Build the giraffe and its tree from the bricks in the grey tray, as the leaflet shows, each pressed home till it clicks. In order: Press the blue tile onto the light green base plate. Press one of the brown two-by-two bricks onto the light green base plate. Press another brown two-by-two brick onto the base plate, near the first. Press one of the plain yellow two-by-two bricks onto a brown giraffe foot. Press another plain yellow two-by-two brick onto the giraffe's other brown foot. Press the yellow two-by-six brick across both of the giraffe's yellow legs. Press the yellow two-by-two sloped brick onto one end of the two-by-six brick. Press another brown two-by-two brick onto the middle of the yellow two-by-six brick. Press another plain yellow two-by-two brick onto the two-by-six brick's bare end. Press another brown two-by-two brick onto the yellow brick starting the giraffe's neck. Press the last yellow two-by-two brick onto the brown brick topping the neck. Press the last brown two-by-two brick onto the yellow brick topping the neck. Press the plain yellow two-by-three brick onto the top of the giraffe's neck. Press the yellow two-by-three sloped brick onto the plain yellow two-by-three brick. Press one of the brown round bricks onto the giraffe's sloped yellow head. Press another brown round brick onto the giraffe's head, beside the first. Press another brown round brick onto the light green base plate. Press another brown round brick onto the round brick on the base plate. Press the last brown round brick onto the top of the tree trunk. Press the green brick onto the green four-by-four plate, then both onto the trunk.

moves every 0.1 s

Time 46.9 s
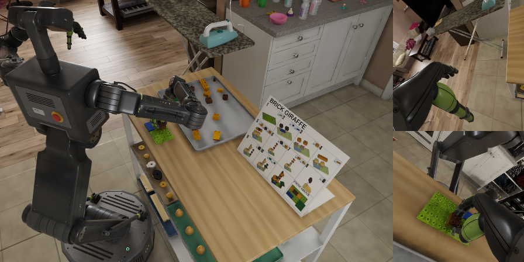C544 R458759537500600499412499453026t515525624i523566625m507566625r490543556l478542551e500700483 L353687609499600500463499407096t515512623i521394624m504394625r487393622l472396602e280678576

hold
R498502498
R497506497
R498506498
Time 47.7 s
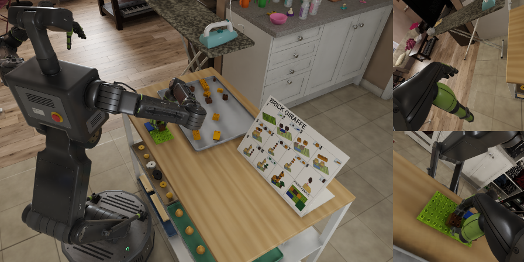C544 R457761537498600497412497453026t515525624i523566625m507566625r490543556l478542551e499702484 L353687609500600500463499407096t515512623i521394624m504394625r487393622l472396602e280678576

R497500498502499495500
R499500496505500498500
R503500495506501502500
R504500498501500505500
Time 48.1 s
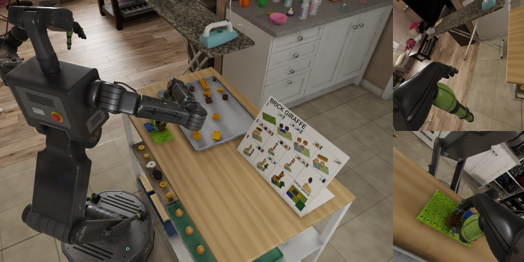C544 R457761536500600502412501453025t515525624i524566625m507566625r490543556l478542551e500701481 L353687609500600499463499407096t515512623i521394624m504394625r487393622l472396602e280678576

R503500502496499506500
R499501504494500501500
R496501503495501496500
R497501500499501496500
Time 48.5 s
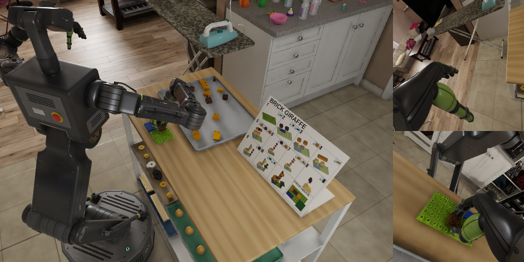C544 R457761537497600496412496453025t515526624i525566625m507566625r490543556l478542551e499702485 L353687609499600500463499407096t515512623i521394624m504394625r487393622l472396602e280678576

R499501497504500499500
R500502496
R501505497
R501508498500499500500
